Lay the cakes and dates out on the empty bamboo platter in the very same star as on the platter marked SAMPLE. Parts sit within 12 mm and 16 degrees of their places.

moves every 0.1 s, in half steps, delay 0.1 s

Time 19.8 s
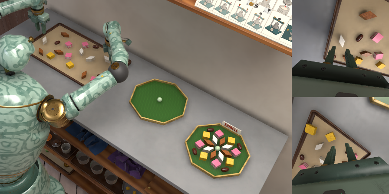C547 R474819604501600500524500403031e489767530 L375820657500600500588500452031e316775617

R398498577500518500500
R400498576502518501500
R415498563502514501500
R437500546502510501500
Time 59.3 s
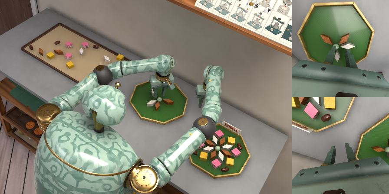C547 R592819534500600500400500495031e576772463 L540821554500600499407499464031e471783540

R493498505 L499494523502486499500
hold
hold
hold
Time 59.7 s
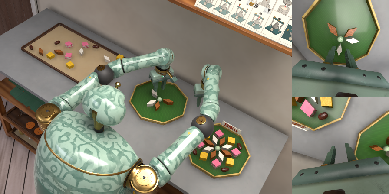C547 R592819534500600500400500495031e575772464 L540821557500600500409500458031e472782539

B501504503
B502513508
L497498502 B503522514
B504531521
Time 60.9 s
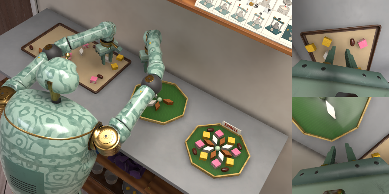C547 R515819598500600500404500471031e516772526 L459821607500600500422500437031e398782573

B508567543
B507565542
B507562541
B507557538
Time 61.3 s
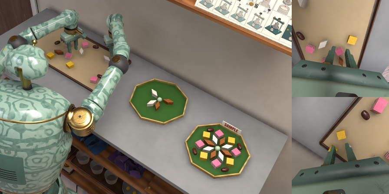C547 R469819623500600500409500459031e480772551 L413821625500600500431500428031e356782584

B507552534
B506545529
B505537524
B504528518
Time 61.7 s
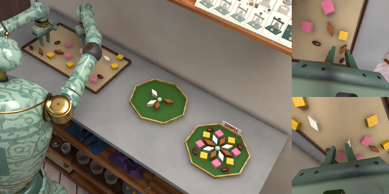C547 R438819636501600500412500452031e457772564 L381821634501600500437500422031e331782587

B503519513
B501510507
hold
hold
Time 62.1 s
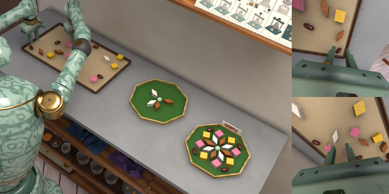C547 R425819640501600500414500449031e445772571 L369821636500600500440500420031e318782588

hold
hold
hold
hold
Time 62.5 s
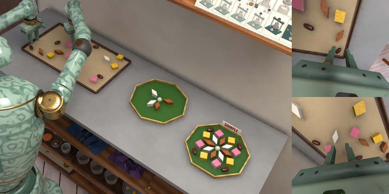C547 R426819640500600500414500449031e445772571 L369821636500600500440500420031e318782588

R517530492 L517530494500502500500
R530560484 L533560492500504500500
R531558486 L535558492
R519536490 L521536494
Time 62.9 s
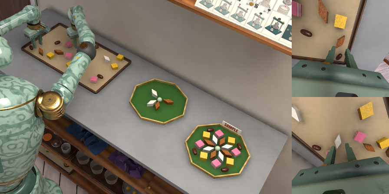C547 R430827638500600500414500449031e450775569 L374829635500600500438500421031e320786588

R507514493 L507514495502502500500
hold
hold
hold
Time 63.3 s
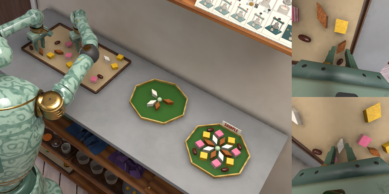C547 R432831638500600500414500449031e453778568 L376832634500600500438500422031e322789587

hold
hold
hold
R498498498 L498498498
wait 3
R498512500 L498514500
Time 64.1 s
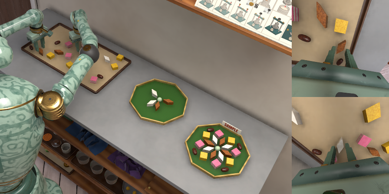C547 R432831638500600500414500449031e453778568 L376832634500600500438500422031e322789588

R498524500500500502500 L498526500
R498526498 L498524500498498500500
R500516498 L500514498
L502506498500500500500
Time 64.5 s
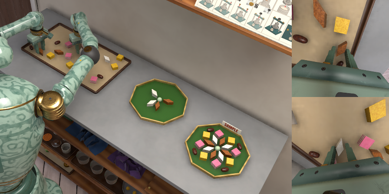C547 R431835638499600500414499449031e454780568 L376837635500600499438499421031e322791588

hold
hold
R500500498500500500497 L498498498500500500497
hold
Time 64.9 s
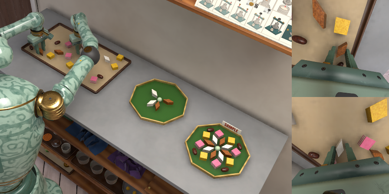C547 R431836638499600500414499449031e454781569 L376837634500600499438500421031e322792588

R500500498500500500497 L500500498
L500500498500500500497
R500498500500500500497
L500498500502500500497
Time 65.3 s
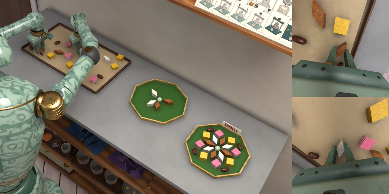C547 R431836638499600500414499449022e454781569 L376838634500600499438499421025e322792588

R500498498500500500497
L500498498500500500497
hold
hold
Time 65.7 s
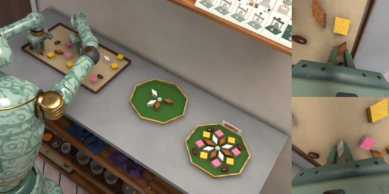C547 R431836638499600500414499449021e454781569 L376838634500600500438500421021e322792588

R500498498502500500497
L500498498500500500497
hold
hold
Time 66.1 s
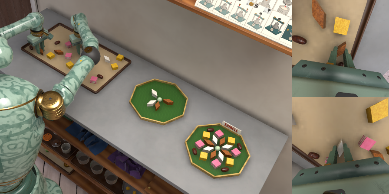C547 R432836638499600501414500449019e455781568 L376838634500600500438500421019e322792588

R500478500 L500476500
R500454500500500500497 L500454500
R496436498500498500500 L496438496500496500497
R490432497500492500500 L490434497500490500500
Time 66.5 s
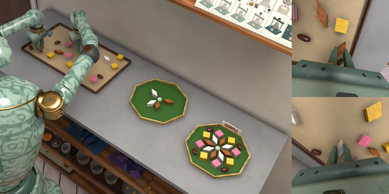C547 R432830638499600501414500449018e454779568 L376831635500600500439500421018e322789588

R473444495500480500500 L471444497500474500500
R455460491500468500500 L455460495500456500500
R440480489500458498500 L439480495502440500500
R432492490500452500500 L431492494502432500500
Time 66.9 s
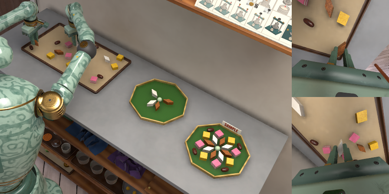C547 R424819637500600500425500434018e450772568 L369821634500600500460500408018e317782588

R430498490500452500500 L429498494500430500500
R430498488500450500500 L429500494498428500500
R430498488500450500500 L429500492498428500500
R430496488500450502500 L429500492500428500500
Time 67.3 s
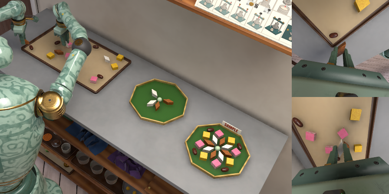C547 R409819634500600500455500411018e444770570 L354821633500600500512500401018e299779590

R430498488500450502500 L429498494500428500500
R434498487500452500500 L431498494498432500500
R447498490500460500500 L443498495498444500500
R459498493500470502500 L457498495500458500500
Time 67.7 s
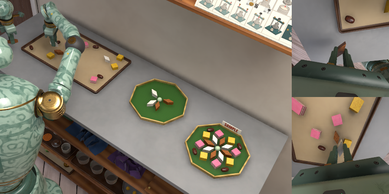C547 R395819632500600500490500401018e437770572 L339821632500600500560500420018e284775587

R479498496500484502500 L477498497500476500500
R494498497
R500498498
hold
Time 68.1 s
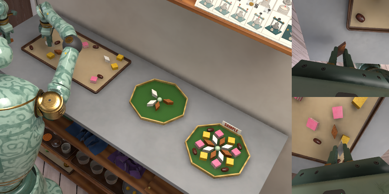C547 R391819631499600500500500400018e433769573 L334821631500600500571500430018e279774586

hold
B500495494
B499486482
L506498497 B498476469
B498467457
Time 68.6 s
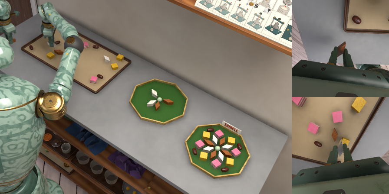C547 R396819630500600500498500400018e439769570 L340821632501600500569499428018e285774587

B497459447
B496452439
B495446432
B494442426
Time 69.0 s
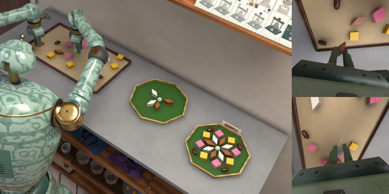C547 R445819615500600500479500402018e481769545 L390821627500600499555499416018e334774594

B494441424
B494442426
B494443428
B495447432
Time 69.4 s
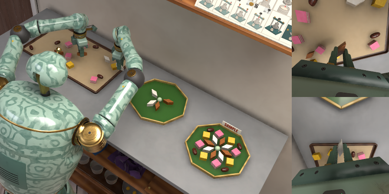C547 R495819589499600500460500408018e511769518 L443821611500600499537499407018e374774591

B496453439
B496459448
B497468459
B499477471
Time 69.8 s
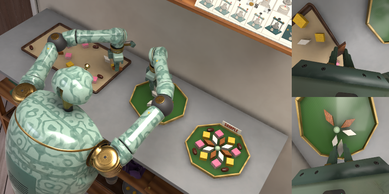C547 R538819553499600500443500418018e541769478 L492821585500600500518500402018e423774578

B500487483
hold
hold
hold
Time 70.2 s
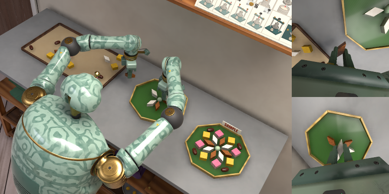C547 R546819544499600500439500421018e545770471 L502821578500600500514500401018e430774575

hold
hold
hold
hold
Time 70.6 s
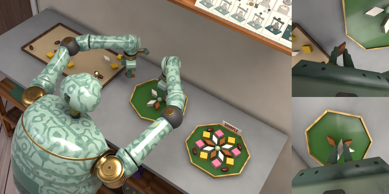C547 R546819544499600500439500421018e544769472 L501821578500600500514500401018e430774576

R499498499
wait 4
R500498497
hold
R500498497
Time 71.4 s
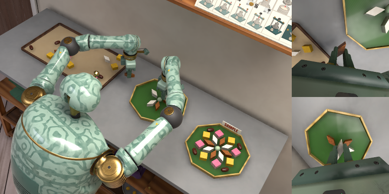C547 R546819544499600500439500421018e544769472 L501821579500600500514500401018e430774576

hold
hold
R503524497
R506548494
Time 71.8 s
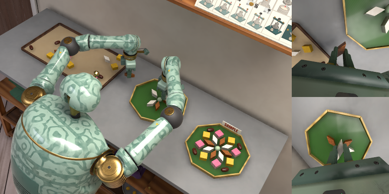C547 R546819544499600500439500421018e545769471 L501821579500600500514500401018e430774576

R504560496
R500558497
R499544499
R499530499
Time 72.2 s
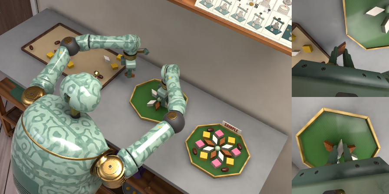C547 R547832544499600500439500421018e547776471 L501821579500600500514500401018e430774576

R499516499
R499508499499500499507
hold
hold
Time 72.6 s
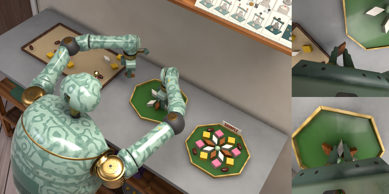C547 R547836544500600500439500421025e548779471 L501821579500600500514500401018e430774576

hold
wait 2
R500478500
R501454499
R503438497501502499500 L501498496
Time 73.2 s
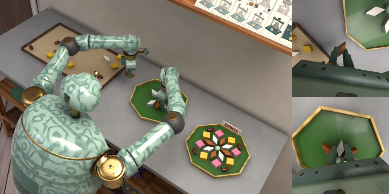C547 R547834544500600499439500421025e547778471 L501821579500600500514500401018e430774576

R510434493500504500506 L510498490
R533446482500508500500 L529498475
R556464471500514500500 L547498460
R574480462500520500500 L565498446
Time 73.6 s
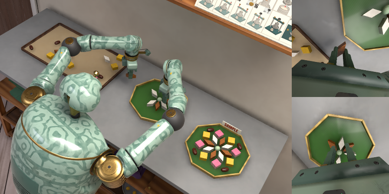C547 R550821542500600500437500423031e547771469 L504821576500600499514499401018e433773574

R581492458500522500500 L572498439
R583498456500522500500 L573498438
R581500458500522500500 L572496439
R569500465500518500500 L560496447
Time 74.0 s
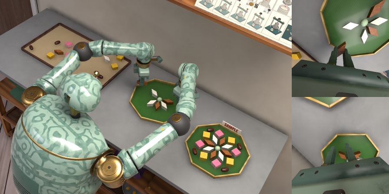C547 R568819534500600500425500434031e552770463 L519821564499600499514499401018e448773565

R549498473499514499500 L545498460501502499500
R524498485 L522498479
hold
R500498500 L500498500
